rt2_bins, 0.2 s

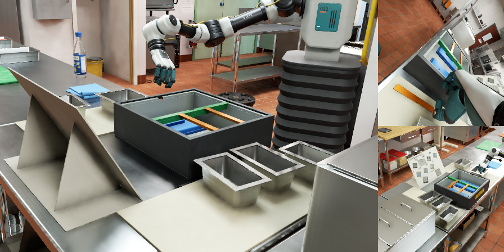R 460 -553 1025, 20 -12 -97, 53 85 0, 17, tips 17 25 107, 17 69 108, 7 44 74, -10 40 66, -22 39 59. Base. Camera 1735 -13 1395, -89 -30 -35, -33 94 4

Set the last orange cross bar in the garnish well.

0 125 124 95 129 127 133 211 128 128 128 128 128 128 128 128 128 128 128 128 128 128 128 128 128 128
